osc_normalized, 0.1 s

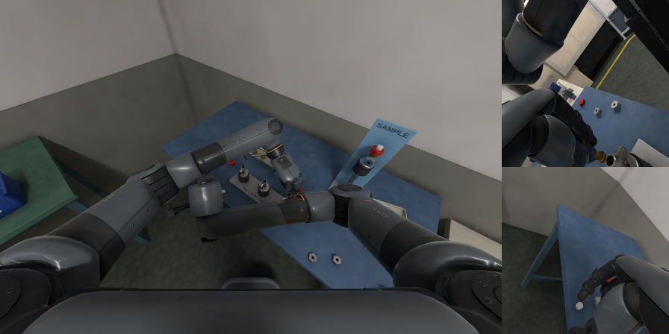R 404 147 157, 0 0 -100, 96 27 0, 20, tips 17 21 123, 26 71 125, 6 44 75, -13 40 67. L 438 -136 166, -9 -27 -96, 85 48 -22, 0, tips 17 -39 123, 24 -53 125, 6 -55 125, -13 -40 64. Base. Head 0 52. Camera 125 0 696, 62 0 -79, 0 -100 0

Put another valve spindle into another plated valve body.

[0.000, 0.000, 0.000, 0.000, 0.000, 0.000, 0.59, 0.000, 0.000, 0.000, 0.000, 0.000, 0.000, 0.000, 0.000, 0.000, 0.000, 0.000, 0.000, -0.003, 0.000, 0.000, 0.000, 0.000, 0.000, 1.00, 0.000, 0.000, 0.000, 0.000, 0.000, 0.000, 0.000, 0.000, 0.000, 0.000, 0.000, 0.000, 0.000, 0.000, 0.000, 0.000, 0.000]
